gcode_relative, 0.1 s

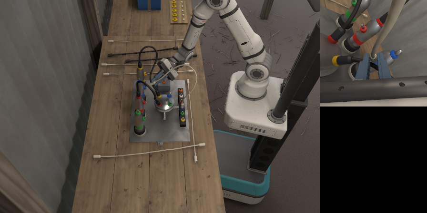R 541 146 997, 51 80 -31, 61 -9 79, 14. Base. Camera 228 1122 2057, 18 -61 -77, -96 -28 0

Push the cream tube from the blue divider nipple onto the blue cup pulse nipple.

G91 G1 X1.8 Y0.2 Z-1.0 A-0.4 B0.3 C-0.3 S0.0
